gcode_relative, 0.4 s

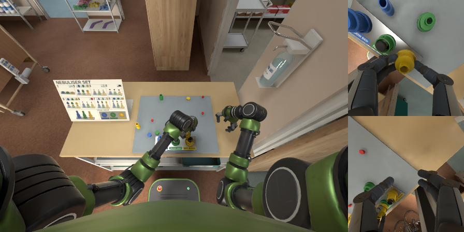R 455 -289 988, 1 0 -100, -72 -70 -1, 51, tips 0 -35 145, 12 33 146, -12 33 147. L 423 -79 941, -1 3 -100, 56 -82 -4, 31, tips 0 23 144, 12 -25 146, -12 -25 146. Base. Head 0 60. Camera 99 -1 1711, 50 0 -87, 0 -100 0

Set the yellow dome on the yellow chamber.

T1 G91 G1 X0.0 Y-0.4 Z-0.1 A0.0 B0.0 C0.0 S50.7
T2 G91 G1 X-9.7 Y-10.3 Z-4.2 A-0.3 B-0.2 C-0.3 S16.8
